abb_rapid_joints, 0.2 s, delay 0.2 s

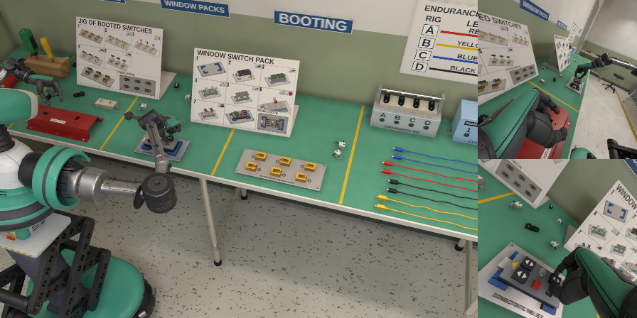R joints 67 88 -54 126 63 -62 45, 501 -326 57, 0 -1 -100, 100 -2 0, 8, tips 15 30 124, 15 61 126, 7 45 62, -10 43 56, -22 42 50. L joints 60 54 -33 94 123 -82 3, 483 156 144, -58 -58 -57, -70 71 -1, 17, tips 15 -24 124, 15 -69 125, 6 -43 74, -10 -40 66, -21 -39 60. Torso joints 154. Base. Camera -571 -1066 1338, 61 26 -75, 33 -94 -6
T_ROB_R: MoveAbsJ [66.6,88.2,-53.6,125.7,62.8,-61.7,44.8], vmax, fine, tool0;
T_ROB_R: g_MoveTo 7.8;
T_ROB_R: Set_thumb [15.1,30.4,124.0];
T_ROB_R: Set_index [15.3,61.3,126.1];
T_ROB_R: Set_middle [7.0,45.1,62.4];
T_ROB_R: Set_ring [-10.0,43.0,56.1];
T_ROB_R: Set_little [-21.9,41.8,50.4];
T_ROB_L: MoveAbsJ [59.7,53.6,-32.6,93.7,123.1,-81.7,3.2], vmax, fine, tool0;
T_ROB_L: g_MoveTo 17.1;
T_ROB_L: Set_thumb [14.9,-24.1,124.3];
T_ROB_L: Set_index [15.1,-69.0,125.2];
T_ROB_L: Set_middle [6.1,-43.3,74.3];
T_ROB_L: Set_ring [-9.6,-40.2,65.8];
T_ROB_L: Set_little [-21.3,-38.9,59.5];
Set_torso [153.7];
Set_base [0.0,0.0,0.0];

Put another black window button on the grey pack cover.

T_ROB_R: MoveAbsJ [67.2,88.4,-52.8,125.9,64.2,-62.8,44.2], vmax, fine, tool0;
T_ROB_R: g_MoveTo 12.5;
T_ROB_R: Set_thumb [15.0,27.4,124.1];
T_ROB_R: Set_index [14.3,64.6,126.2];
T_ROB_R: Set_middle [6.9,45.1,62.3];
T_ROB_R: Set_ring [-10.1,43.2,56.0];
T_ROB_R: Set_little [-21.5,41.8,50.3];
T_ROB_L: g_MoveTo 17.0;
T_ROB_L: Set_thumb [15.2,-24.3,124.3];
T_ROB_L: Set_index [14.5,-69.7,125.6];
T_ROB_L: Set_middle [6.2,-43.4,74.0];
T_ROB_L: Set_ring [-9.7,-40.2,65.6];
T_ROB_L: Set_little [-21.4,-39.1,59.3];
Set_base [0.1,0.1,0.0];
